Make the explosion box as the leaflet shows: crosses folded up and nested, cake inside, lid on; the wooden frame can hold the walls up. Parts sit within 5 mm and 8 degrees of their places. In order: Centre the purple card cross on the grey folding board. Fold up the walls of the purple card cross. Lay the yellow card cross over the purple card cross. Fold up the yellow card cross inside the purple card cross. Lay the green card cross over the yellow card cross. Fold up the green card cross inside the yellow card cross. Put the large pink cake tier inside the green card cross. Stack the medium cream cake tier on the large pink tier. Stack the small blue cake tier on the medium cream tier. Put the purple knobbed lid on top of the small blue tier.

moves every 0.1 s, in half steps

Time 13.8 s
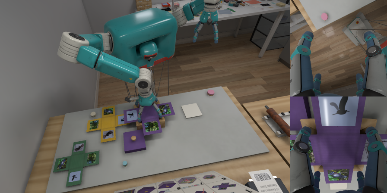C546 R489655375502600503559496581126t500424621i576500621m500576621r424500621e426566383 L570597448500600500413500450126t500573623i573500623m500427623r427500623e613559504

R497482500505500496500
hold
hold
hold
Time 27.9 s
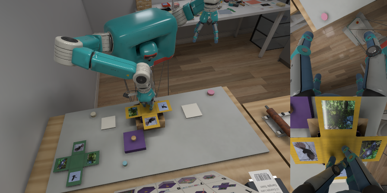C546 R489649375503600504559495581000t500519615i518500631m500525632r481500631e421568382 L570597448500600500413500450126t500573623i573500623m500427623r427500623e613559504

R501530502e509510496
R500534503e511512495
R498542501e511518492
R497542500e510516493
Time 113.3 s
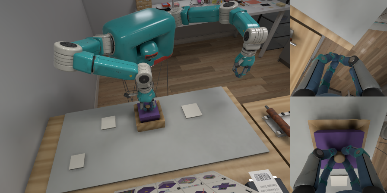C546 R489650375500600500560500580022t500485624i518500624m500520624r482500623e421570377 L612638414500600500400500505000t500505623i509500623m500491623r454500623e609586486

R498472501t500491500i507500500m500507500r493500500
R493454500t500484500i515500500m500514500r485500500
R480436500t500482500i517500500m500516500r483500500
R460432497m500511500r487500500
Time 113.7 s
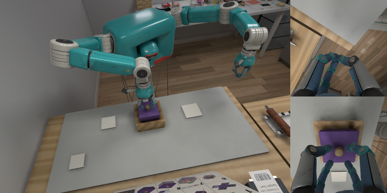C546 R487641375500600500560500580048t500470623i529500623m500531623r471500623e417567378 L612638414500600500400500505000t500505623i509500623m500491623r454500623e609586486

R435442493
R417456489e418492530
R410468489
R410472489
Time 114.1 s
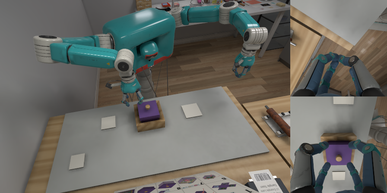C546 R470631373500600500560499580060t500463623i537500623m500537623r464500623e400566385 L612638414500600500400500505000t500505623i509500623m500491623r454500623e609586486

R412474488
R420476489
R440482492
R463488497
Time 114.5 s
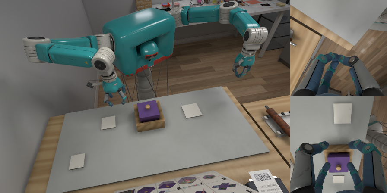C546 R454627371500600501560499580060t500463623i537500623m500537623r464500623e385569392 L612638414500600500400500505000t500505623i509500623m500491623r454500623e609586486

R484494499
hold
hold
hold
hold
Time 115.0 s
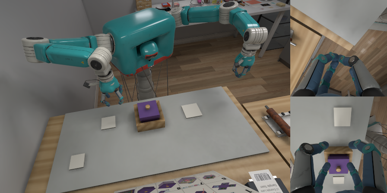C546 R452626370500600501560500580060t500463623i537500623m500537623r464500623e384570393 L612638414500600500400500505000t500505623i509500623m500491623r454500623e609586486

R500496503499500498500
hold
hold
hold
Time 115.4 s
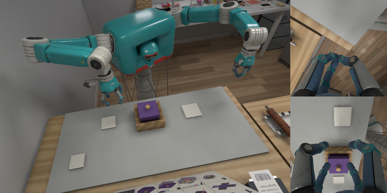C546 R452626370500600500560500580060t500463623i537500623m500537623r464500623e383570394 L612638414500600500400500505000t500505623i509500623m500491623r454500623e609586486

R500498500
hold
R498498501
hold
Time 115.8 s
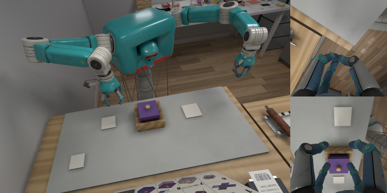C546 R452626370500600500560500580060t500463623i537500623m500537623r464500623e383570394 L612638414500600500400500505000t500505623i509500623m500491623r454500623e609586486

hold
hold
hold
hold
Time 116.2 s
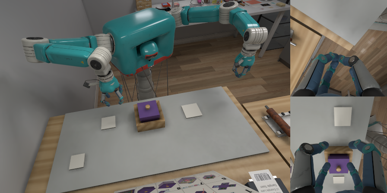C546 R452626370500600500560500580060t500463623i537500623m500537623r464500623e383570394 L612638414500600500400500505000t500505623i509500623m500491623r454500623e609586486

done
